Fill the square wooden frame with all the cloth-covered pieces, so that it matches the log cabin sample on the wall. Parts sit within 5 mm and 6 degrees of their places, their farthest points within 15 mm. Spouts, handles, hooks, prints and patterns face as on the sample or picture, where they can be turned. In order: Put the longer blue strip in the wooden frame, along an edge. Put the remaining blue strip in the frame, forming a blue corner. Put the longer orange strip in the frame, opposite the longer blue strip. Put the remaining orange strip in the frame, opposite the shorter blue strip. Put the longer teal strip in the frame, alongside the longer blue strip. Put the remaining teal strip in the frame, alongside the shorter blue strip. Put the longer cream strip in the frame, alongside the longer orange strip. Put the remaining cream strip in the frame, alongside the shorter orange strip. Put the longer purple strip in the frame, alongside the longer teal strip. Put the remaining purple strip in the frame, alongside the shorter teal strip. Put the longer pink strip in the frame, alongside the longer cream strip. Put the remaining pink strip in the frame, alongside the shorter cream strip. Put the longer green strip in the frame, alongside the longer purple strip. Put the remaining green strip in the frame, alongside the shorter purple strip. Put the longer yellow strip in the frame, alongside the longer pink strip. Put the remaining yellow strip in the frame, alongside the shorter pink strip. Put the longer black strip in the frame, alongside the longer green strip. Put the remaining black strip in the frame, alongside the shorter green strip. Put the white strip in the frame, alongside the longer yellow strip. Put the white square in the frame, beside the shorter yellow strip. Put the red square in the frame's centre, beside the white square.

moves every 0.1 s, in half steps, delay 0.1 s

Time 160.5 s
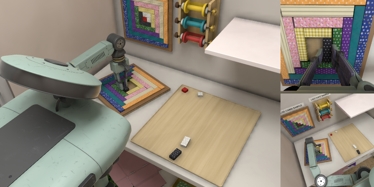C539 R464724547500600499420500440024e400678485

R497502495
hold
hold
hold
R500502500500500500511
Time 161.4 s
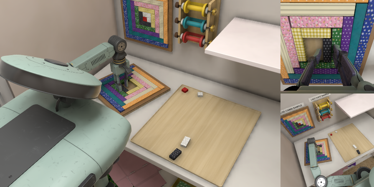C539 R464724546500600500420500440035e399678484

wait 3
R499488498
R501476497500498500500
R509472482500492500500
R521474461500484500500
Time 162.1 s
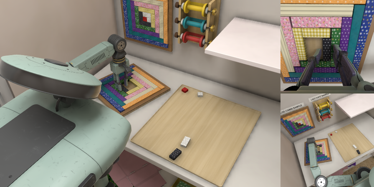C539 R464721546500600500421500438035e399676484

R537480433500472500500
R548486411500460500500
R553494398500454500500
R557498392500452500500
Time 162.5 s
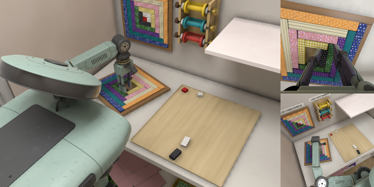C539 R472717530500600501437500422035e397671480

R557500390499450498500
R559500389497450499500e508488502
R559500389497450499500e517492510
R561500387499450498500e524502520
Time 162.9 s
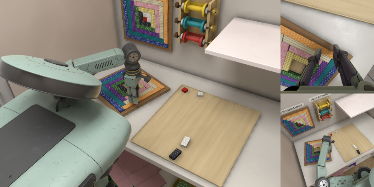C539 R484717507500600501469501405035e399666479

R558500387499450498500e532502524
R561500387499450498500e543500531
R561500387497450499500e557500536
R559500389497450499500e570506541
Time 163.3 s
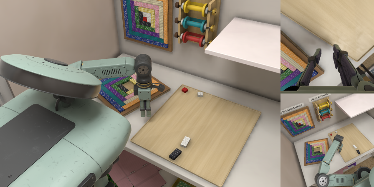C539 R496717483500600501505501400035e408665485

R560500386497450499500e584506544
R559500389499450498500e596502540
R561500387499450498500e610498536
R560500390499452498500e620496529
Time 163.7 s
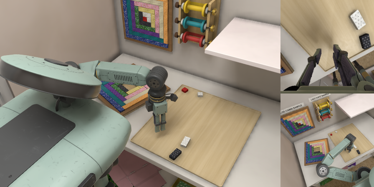C539 R508717460500600501540501409035e428665493

R555506396497454499500e621500521
R548512408497460499500e617514518
R535516434499470498500e592524514
R524518457499480498500e559514505
